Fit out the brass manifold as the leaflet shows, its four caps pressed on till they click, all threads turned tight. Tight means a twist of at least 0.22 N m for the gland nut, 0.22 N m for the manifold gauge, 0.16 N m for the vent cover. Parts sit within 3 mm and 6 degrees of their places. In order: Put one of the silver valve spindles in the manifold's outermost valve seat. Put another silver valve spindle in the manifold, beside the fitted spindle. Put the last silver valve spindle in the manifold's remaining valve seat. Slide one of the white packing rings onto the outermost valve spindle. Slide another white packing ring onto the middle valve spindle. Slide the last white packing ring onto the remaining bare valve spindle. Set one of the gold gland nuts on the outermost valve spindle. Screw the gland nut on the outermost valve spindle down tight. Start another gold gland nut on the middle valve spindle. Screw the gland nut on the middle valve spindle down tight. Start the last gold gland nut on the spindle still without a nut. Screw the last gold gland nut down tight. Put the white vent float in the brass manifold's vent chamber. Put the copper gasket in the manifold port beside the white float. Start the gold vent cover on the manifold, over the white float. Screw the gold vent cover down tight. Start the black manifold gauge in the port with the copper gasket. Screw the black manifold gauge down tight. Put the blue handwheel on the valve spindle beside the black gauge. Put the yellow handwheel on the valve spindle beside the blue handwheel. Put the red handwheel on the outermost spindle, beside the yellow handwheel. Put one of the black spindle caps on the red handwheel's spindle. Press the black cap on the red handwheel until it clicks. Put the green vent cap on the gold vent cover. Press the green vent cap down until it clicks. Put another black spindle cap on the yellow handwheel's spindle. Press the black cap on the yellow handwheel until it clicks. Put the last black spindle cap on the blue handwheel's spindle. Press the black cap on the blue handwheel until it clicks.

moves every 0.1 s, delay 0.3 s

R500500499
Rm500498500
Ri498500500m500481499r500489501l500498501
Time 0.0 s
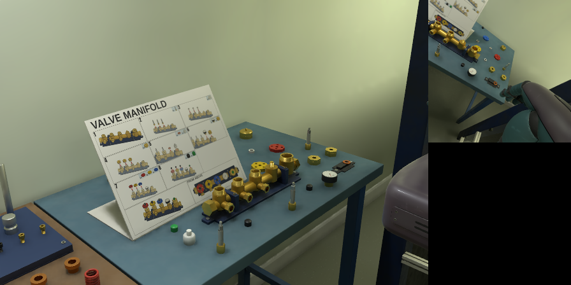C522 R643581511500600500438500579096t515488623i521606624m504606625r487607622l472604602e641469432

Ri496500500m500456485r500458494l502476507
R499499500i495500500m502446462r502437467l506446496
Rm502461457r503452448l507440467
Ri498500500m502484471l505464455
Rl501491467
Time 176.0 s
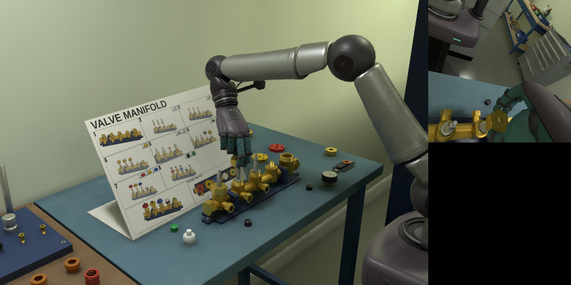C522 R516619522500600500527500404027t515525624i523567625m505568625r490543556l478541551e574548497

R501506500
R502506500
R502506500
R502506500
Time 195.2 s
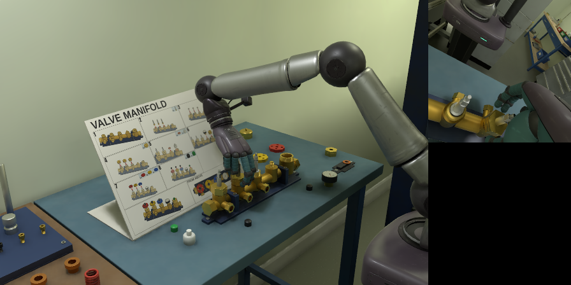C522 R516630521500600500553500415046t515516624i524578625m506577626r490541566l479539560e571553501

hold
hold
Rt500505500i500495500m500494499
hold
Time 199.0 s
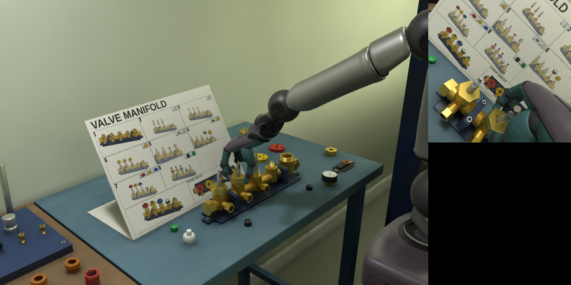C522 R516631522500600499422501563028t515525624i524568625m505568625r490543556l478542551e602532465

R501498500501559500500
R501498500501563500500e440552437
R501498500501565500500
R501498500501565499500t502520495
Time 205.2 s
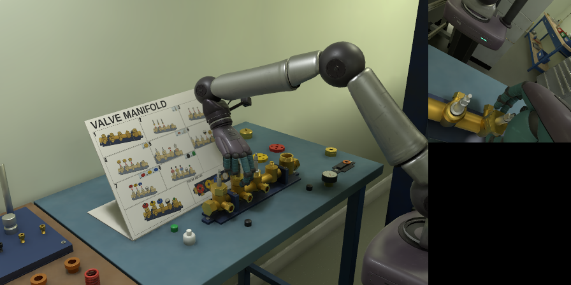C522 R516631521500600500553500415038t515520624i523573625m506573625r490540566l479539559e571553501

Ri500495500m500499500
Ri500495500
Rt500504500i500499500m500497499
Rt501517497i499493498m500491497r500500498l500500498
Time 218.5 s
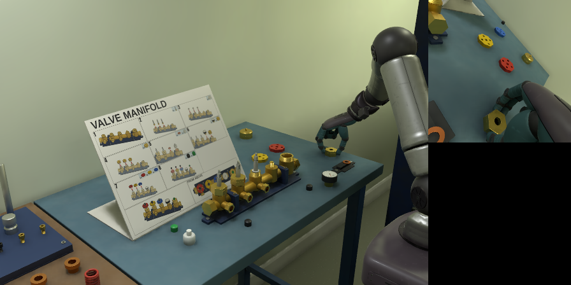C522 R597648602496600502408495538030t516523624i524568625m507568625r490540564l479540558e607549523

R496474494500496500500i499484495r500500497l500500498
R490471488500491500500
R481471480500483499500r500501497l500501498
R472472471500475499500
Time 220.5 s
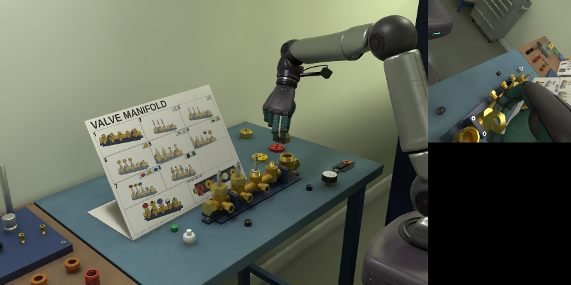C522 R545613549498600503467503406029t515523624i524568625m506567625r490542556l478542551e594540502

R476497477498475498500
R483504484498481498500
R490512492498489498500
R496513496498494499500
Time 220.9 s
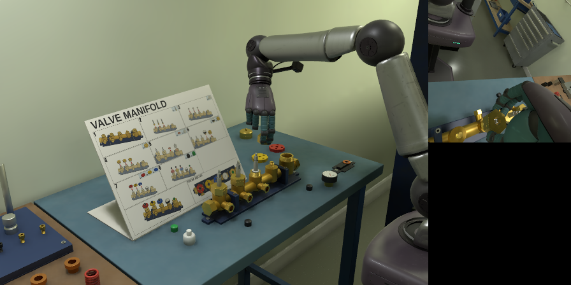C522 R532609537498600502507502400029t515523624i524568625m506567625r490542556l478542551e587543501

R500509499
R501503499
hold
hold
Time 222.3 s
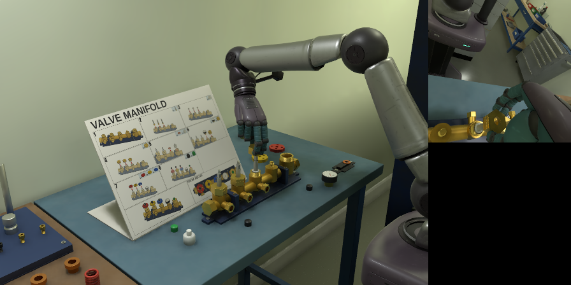C522 R528615533500600499521500402029t515523624i524568625m506567625r490542556l478542551e583546503

R502505500
R501506500
R501505500
R501506500
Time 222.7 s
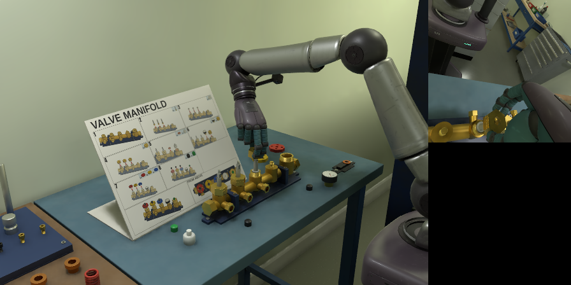C522 R528618533500600499521499402029t515523624i524568625m506567625r490542556l478542551e582546504

R501505500
R502506500m499486495r500501500
R502506500
R502506499
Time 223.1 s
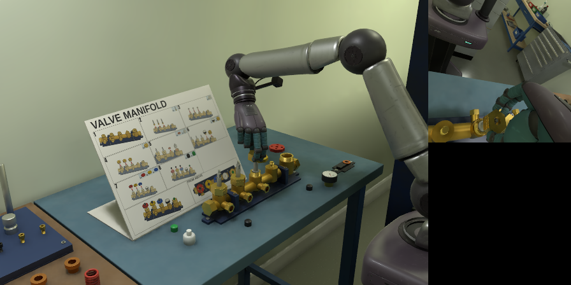C522 R527620533500600499521500402029t515523624i524568625m506567625r490542556l478542551e582547504

R501506499
R501505500
R501505500
R501506500
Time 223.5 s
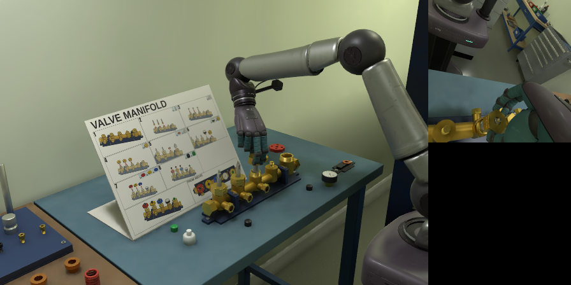C522 R528622533500600499521499402029t515523624i524568625m506567625r490543556l478542551e582547504

R501507500
R501499500
hold
hold
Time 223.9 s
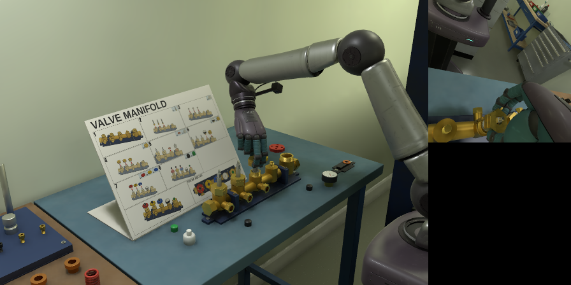C522 R528624533500600500521500402027t515524624i524567625m505566625r490543556l478542551e581547505

hold
hold
hold
Ri497484495m500487495
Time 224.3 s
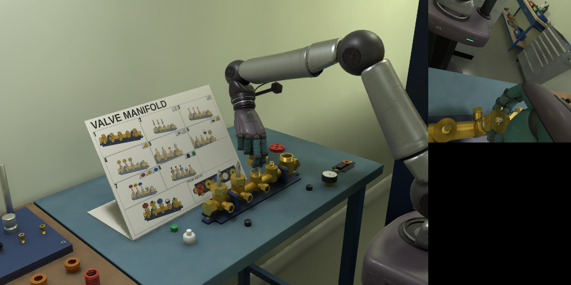C522 R527624533500600499521500402027t515524624i524567625m505566625r490543556l478542551e581547505

R502498500
R502498501
R502498501
R502498501
R502500500
R502503500
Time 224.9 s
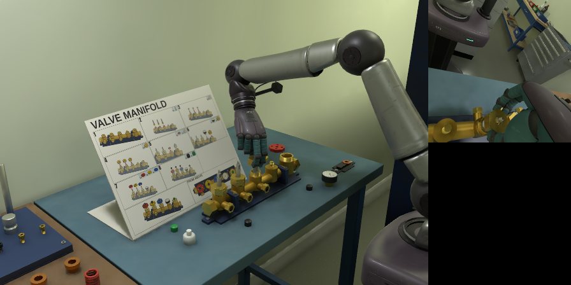C522 R528624533500600499521500402027t515524624i523567625m506566625r490543556l478542551e582547505

R501505500
R501506500
R501506500
R502506500
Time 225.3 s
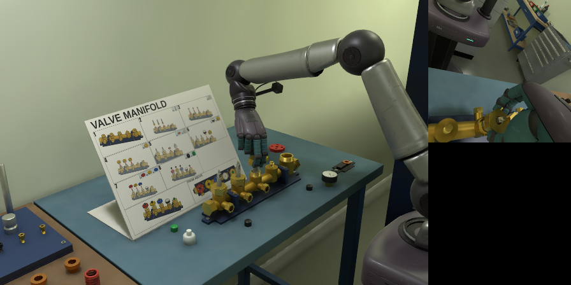C522 R528625534500600499521500402027t515524624i523567625m506566625r490543556l478542551e582547505

R502506500
R501506500
R501506500
R501506500
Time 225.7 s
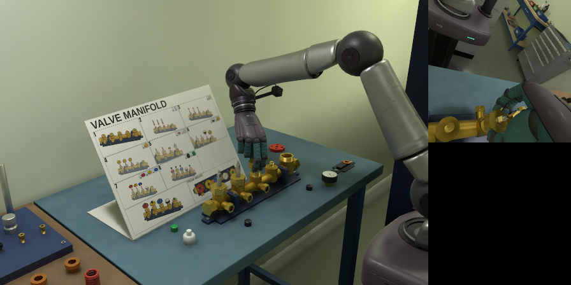C522 R528627534500600499521500402027t515524624i523567625m506566625r490543556l478542551e581548506

R501506500
R501506500
hold
R502502500
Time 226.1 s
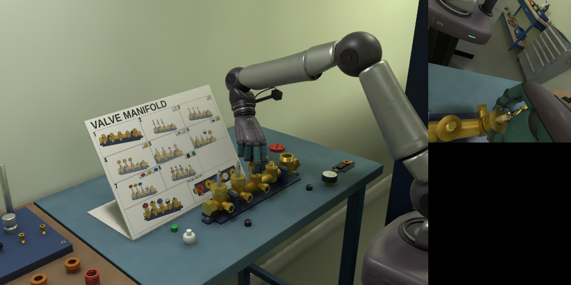C522 R528630534500600499521499402027t515524624i523567625m506566625r490543556l478542551e581548506

hold
hold
R502501500500506500500t502528490m500488495
R501501500500513500500t502526492i498485496m500489496
R501501501500524500500t502524493i499486496m500490497
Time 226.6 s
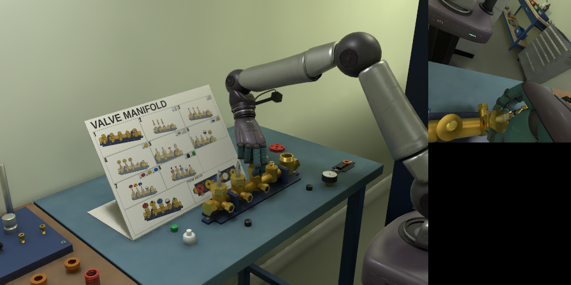C522 R528631534499600500522500402027t515525624i523567625m506566625r490543556l478542551e580549506

R501501501500533500500t503523493i499487496
R501501501500546500500t503522494m500491497
R501501501500557500500t503521494i498488496e525479478
R501501501500565500500
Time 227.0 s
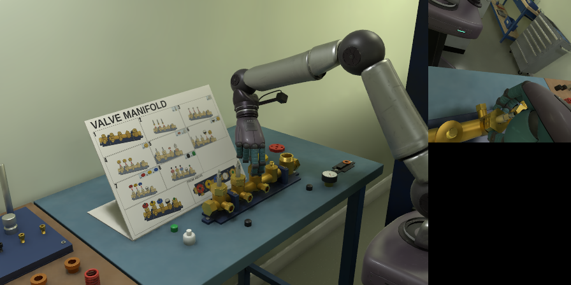C522 R528631534500600500504500400027t514525624i524567625m506567625r490543556l478542551e582547506

R501501501500567500500t503520495i498488497
R502501501500568501500m500492497
R502501501500568501500i498489497
R502501501500568501500
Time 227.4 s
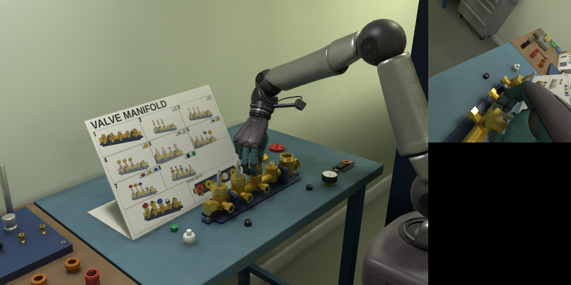C522 R528631534500600500441500419027t514524624i524567625m506566625r490543556l478542551e590541500

R503501500500566500500
R503501500500556501500
R503501500500544501500
R502501500500536501500
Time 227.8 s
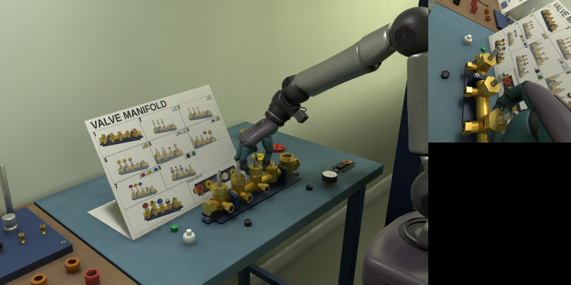C522 R528631534500600500401500487028t515524624i523567625m506566625r490543556l478542551e602533486

R502501500500532500500
R502501500500531500500
R502501499500530500500
R501501499500530500500e491501481
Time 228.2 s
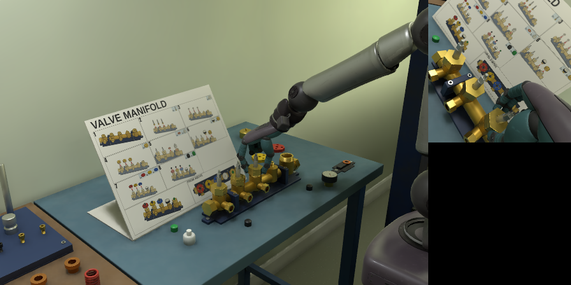C522 R528631534500600500410500544028t515524624i523568625m506567625r490543556l478542551e609531476

R501501499500529500500
R501502499500531500500
R502502500500538500500
R502501500501545499500
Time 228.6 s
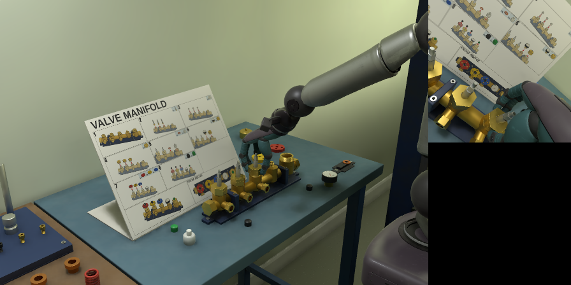C522 R528631534500600499428500570028t515524624i523568625m506567625r490543556l478542551e609531472

R502501500501553499500
R501501499501559499500e440527455
R501501499501564500500
R501501499500567500500
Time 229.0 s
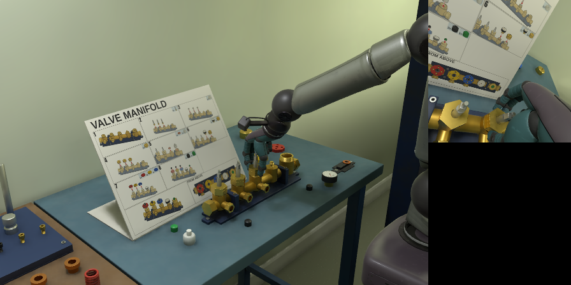C522 R528631534500600499475501597028t514524624i523568625m506567625r490543556l478542551e597534459

R501501499500568500500
R501501499499568500500
R501501499499567499500
R500501499499567499500t504520495
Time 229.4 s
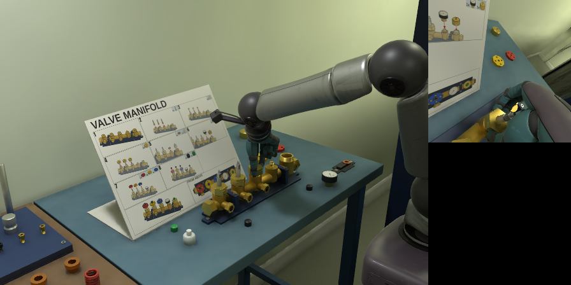C522 R528631534499600500550501586028t514524624i523567625m506567625r490543556l478542551e575546449

R500501499499562499500
R500501500499554500500
R501501500499539500500
R501501500499522500500
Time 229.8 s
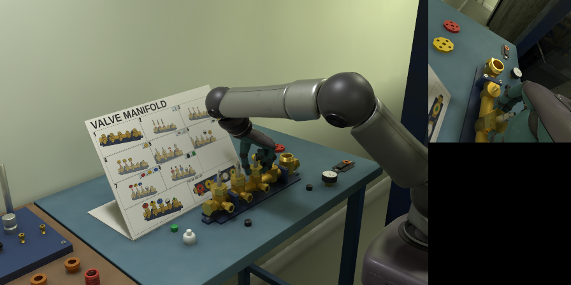C522 R528631533499600501594500533028t514524624i523568625m506567625r490543556l478542551e560557453

hold
hold
hold
R501499500
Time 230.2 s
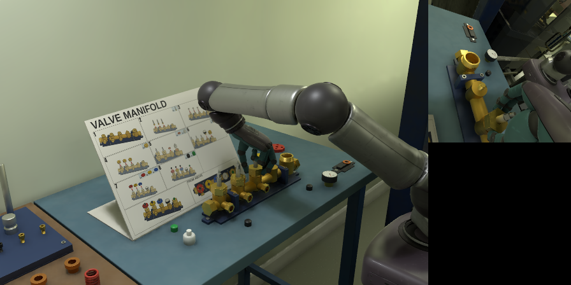C522 R528631533500600500600500491028t514524624i523568625m506567625r490543556l478542551e552565463

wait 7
Rt504519495
R501500500500498500500t502509498i499495499m500496499
R501501500500495500500t500499500i500501500m500501500
R501501500500488500500t500498500i500502500m500502500
R501501500500478500500t500496500i500504500m500504500
R502500501500462500500t500492500i500508500m500510500r500498502l500499502
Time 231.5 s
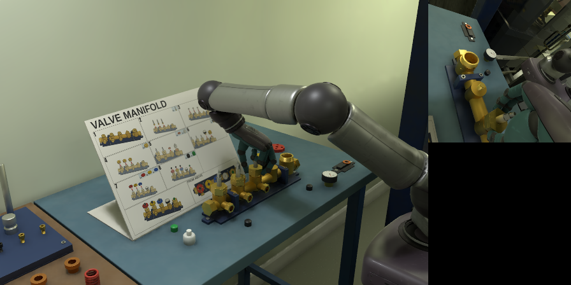C522 R528631533500600500600500491028t515524624i523568625m506567625r490543556l478542551e552565463

R502499501501448500500t500494500i500508500r500499504l500499503
R502498501501438500500i500504500m500505500r500497505l501498505
R501498500501435500500r500499506l501499503
R501498500501434500500l501498503
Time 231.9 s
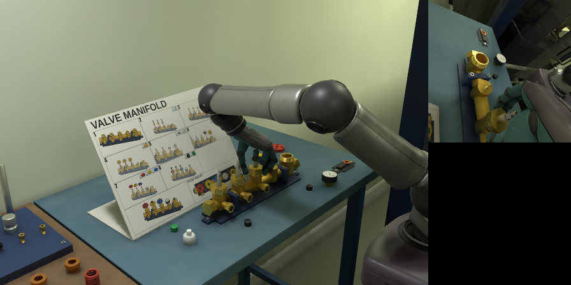C522 R528631534500600500597500523043t515518624i523575625m506575626r490542557l478541552e557559456

R501499500501434500500r500501503l501499503
R501499500501434500500r500500502
R501499500501434500500r500500502l500500502
R501499499500436501500
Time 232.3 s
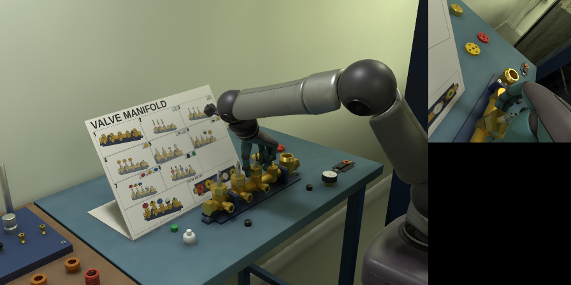C522 R528631534500600500554500584047t515516624i523578625m506578626r490540564l479539557e576546449

R501500499500438501500
R501499499500447501500
R501498500501458501500
R501498500501466501500
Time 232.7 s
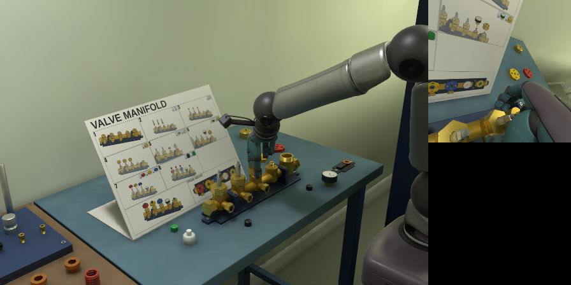C522 R528631534501600499478501598047t515516624i523578625m506578626r490540566l478539559e597534460

R501498500501469501500
R502498501500470501500
R502498501500471501500
R501498501500471501500
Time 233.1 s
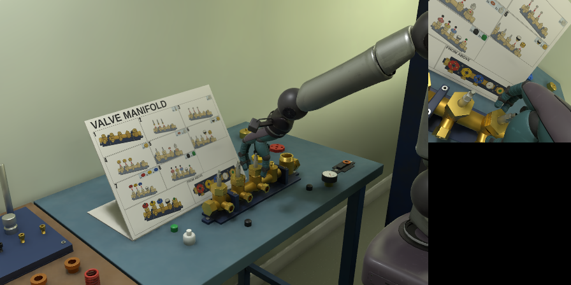C522 R528631534501600499436501577047t515516624i523578625m506578626r490540566l478539559e606531468

R501498500500470501500
R500498500500469501500
R501498500500462501500
R500498500500453501500
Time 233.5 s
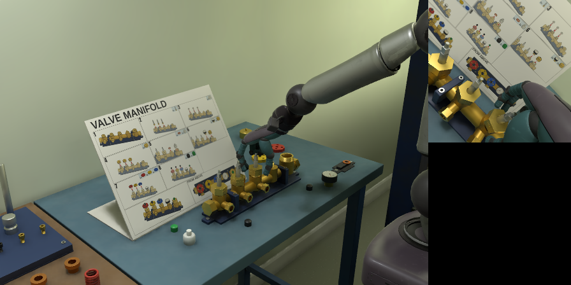C522 R528631534501600500411501546047t515516624i523578625m506578626r490540566l478539559e609531476

R501499499500444501500
R501499499500438501500
R501499499500435501500e466517539
R502500500500434500500
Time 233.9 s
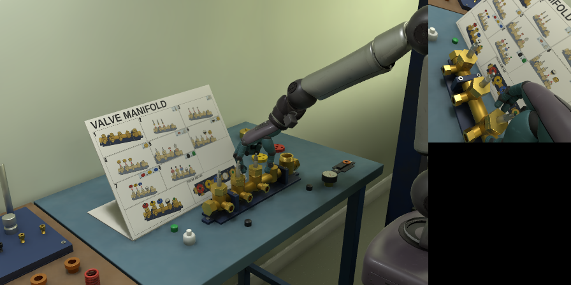C522 R528630534501600500400501509047t515516624i523578625m506578626r490540566l478539559e607532481

R502500500500434500500
R503500500500434499500
R503500500500434499500
R503500500500434499500
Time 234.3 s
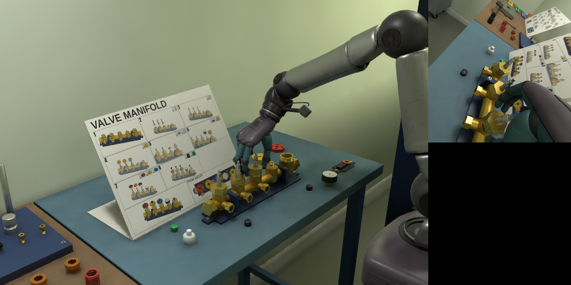C522 R527630533499600501428500430047t515516624i523578625m506578626r490540566l478539559e593539497

R503500500500440499500
R502499500501451498500e475517507
R502499500501467498500
hold
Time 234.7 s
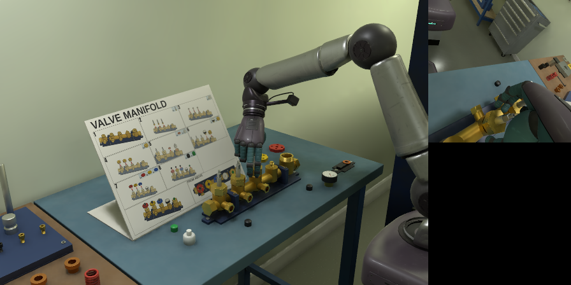C522 R528630533498600500499500400047t515516624i523578625m506578626r490540566l478539559e584547506

hold
hold
R501500500
hold
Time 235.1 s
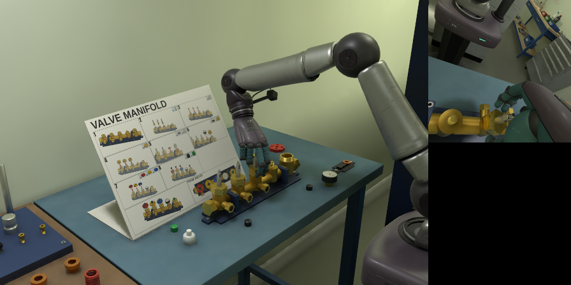C522 R528630534499600500536500407047t515516624i523578625m506578626r490540566l478539559e580549507

hold
Rt500505500i500495500m500495500
hold
Ri500495500m500495500
Rt500504500i500495500m500495500
Rm500495500
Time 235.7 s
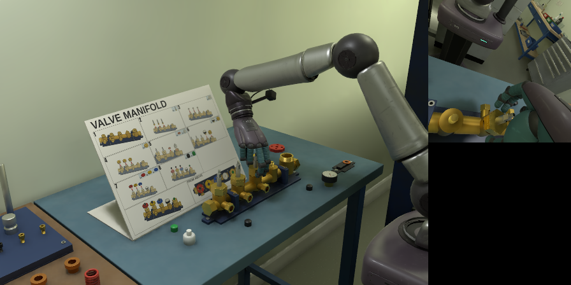C522 R528630534500600500536500407042t515518624i523575625m506575626r490540566l478539559e579549507

Rt500503500i500496500m500495500
Ri500499500m500498499
Rt501511498i500495499m500495498r500500498l501500498
Rt502519495i499491497m500491496r500500497
